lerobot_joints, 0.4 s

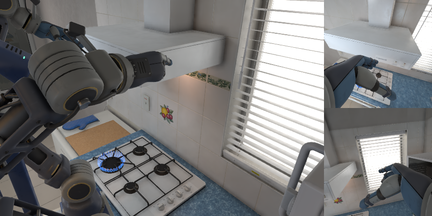R joints -4 -42 -18 89 33 68 26, 363 -131 884, 42 78 -45, 91 -36 23, 61, tips 13 -11 103, 13 89 104, 5 37 63, -9 33 56. L joints -7 -39 -29 67 3 99 47, 283 260 858, 48 -59 -64, -67 -73 17, 81, tips 13 10 103, 18 -89 104, 3 -89 105, -11 -90 102. Torso joints 769. Camera 151 -556 1041, 45 76 -47, 86 -50 1
{"right_j1.pos": -3.6, "right_j2.pos": -42.3, "right_j3.pos": -18.1, "right_j4.pos": 89.4, "right_j5.pos": 32.8, "right_j6.pos": 67.8, "right_j7.pos": 26.0, "right_grip.pos": 75, "right_thumb_x.pos": 12.7, "right_thumb_y.pos": -10.5, "right_thumb_z.pos": 103.2, "right_index_x.pos": 13.2, "right_index_y.pos": 88.7, "right_index_z.pos": 104.0, "right_middle_x.pos": 5.2, "right_middle_y.pos": 36.8, "right_middle_z.pos": 62.7, "right_ring_x.pos": -8.7, "right_ring_y.pos": 33.5, "right_ring_z.pos": 55.7, "left_j1.pos": -7.1, "left_j2.pos": -38.6, "left_j3.pos": -28.6, "left_j4.pos": 67.2, "left_j5.pos": 3.2, "left_j6.pos": 99.5, "left_j7.pos": 46.8, "left_grip.pos": 100, "left_thumb_x.pos": 12.6, "left_thumb_y.pos": 10.3, "left_thumb_z.pos": 103.3, "left_index_x.pos": 17.8, "left_index_y.pos": -89.0, "left_index_z.pos": 104.3, "left_middle_x.pos": 3.4, "left_middle_y.pos": -89.5, "left_middle_z.pos": 105.3, "left_ring_x.pos": -10.6, "left_ring_y.pos": -90.1, "left_ring_z.pos": 102.1, "t1.pos": 769.3}

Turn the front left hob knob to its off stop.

{"right_j1.pos": 3.0, "right_j2.pos": -39.6, "right_j3.pos": -10.0, "right_j4.pos": 98.4, "right_j5.pos": 28.2, "right_j6.pos": 66.1, "right_j7.pos": 29.1, "right_grip.pos": 42, "right_thumb_x.pos": 12.8, "right_thumb_y.pos": 7.6, "right_thumb_z.pos": 104.3, "right_index_x.pos": 12.7, "right_index_y.pos": 71.8, "right_index_z.pos": 105.2, "right_middle_x.pos": 5.0, "right_middle_y.pos": 36.1, "right_middle_z.pos": 63.3, "right_ring_x.pos": -8.7, "right_ring_y.pos": 33.4, "right_ring_z.pos": 55.6, "left_j1.pos": -7.2, "left_j2.pos": -38.5, "left_j3.pos": -28.6, "left_j4.pos": 67.0, "left_j5.pos": 3.2, "left_j6.pos": 99.5, "left_j7.pos": 46.9, "left_grip.pos": 100, "left_thumb_x.pos": 12.6, "left_thumb_y.pos": 10.3, "left_thumb_z.pos": 103.3, "left_index_x.pos": 17.8, "left_index_y.pos": -89.0, "left_index_z.pos": 104.3, "left_middle_x.pos": 3.4, "left_middle_y.pos": -89.5, "left_middle_z.pos": 105.3, "left_ring_x.pos": -10.6, "left_ring_y.pos": -90.1, "left_ring_z.pos": 102.1, "t1.pos": 769.3}
